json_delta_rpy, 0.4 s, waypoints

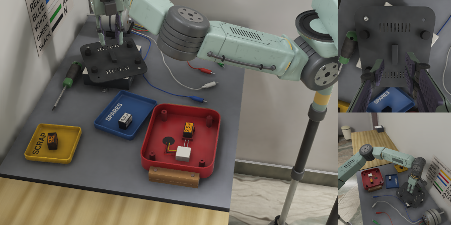R 735 -266 124, 0 0 -100, -97 -25 0, 36. Base. Camera 659 885 886, -6 -73 -68, -100 8 0

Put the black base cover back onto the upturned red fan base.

{"arm": {"position": {"x": 0.0, "y": 0.7, "z": -55.5}}, "base": {"forward": 0.0, "left": -0.1, "turn_left": 0.0}}
